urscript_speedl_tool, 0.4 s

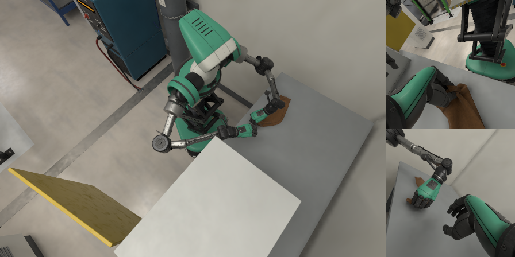R 278 1048 431, 41 91 10, 88 -42 21, 31, tips 15 24 124, 21 70 125, 4 70 125, -13 70 122, -28 72 109. L 359 1163 566, 9 100 3, 97 -9 23, 0, tips 15 -36 124, 21 -51 126, 3 -49 125, -13 -48 122, -27 -48 109. Base. Camera 1993, -5 91 40, 100 5 0

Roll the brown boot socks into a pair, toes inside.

speedl(in_tool([0.000, 0.000, 0.000, 0.00, 0.00, 0.00]), a=5) # right
rq_move(173) # right
set_thumb([0.000, 0.000, 0.000]) # right
set_index([0.000, 0.000, 0.000]) # right
set_middle([0.000, 0.000, 0.000]) # right
set_ring([0.000, 0.000, 0.000]) # right
set_little([0.000, 0.000, 0.000]) # right
speedl(in_tool([0.002, 0.026, -0.044, 0.49, -0.02, -0.25]), a=5) # left
rq_move(255) # left
set_thumb([0.000, 0.000, 0.000]) # left
set_index([0.000, 0.000, 0.000]) # left
set_middle([0.000, 0.000, 0.000]) # left
set_ring([0.000, 0.000, 0.000]) # left
set_little([0.000, 0.000, 0.000]) # left
set_base([0.000, 0.000, 0.000])
